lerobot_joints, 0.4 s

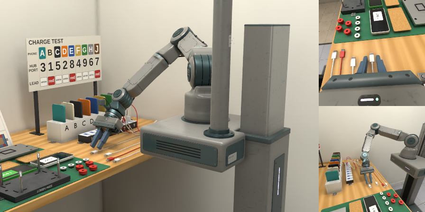R joints 49 74 51 114 -19 24 -93, 487 98 30, -3 70 -71, 100 3 -1, 25. Torso joints 587. Base. Camera -659 1197 503, 59 -78 -20, -79 -61 0
{"j1.pos": 49.2, "j2.pos": 73.8, "j3.pos": 51.1, "j4.pos": 114.1, "j5.pos": -19.5, "j6.pos": 24.3, "j7.pos": -92.7, "grip.pos": 23, "t1.pos": 587.4, "forward.pos": 0.0, "left.pos": 0.0, "turn_left.pos": 0.0}

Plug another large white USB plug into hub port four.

{"j1.pos": 50.8, "j2.pos": 78.5, "j3.pos": 51.8, "j4.pos": 112.4, "j5.pos": -20.0, "j6.pos": 25.2, "j7.pos": -95.6, "grip.pos": 23, "t1.pos": 587.5, "forward.pos": 0.0, "left.pos": 0.0, "turn_left.pos": 0.0}
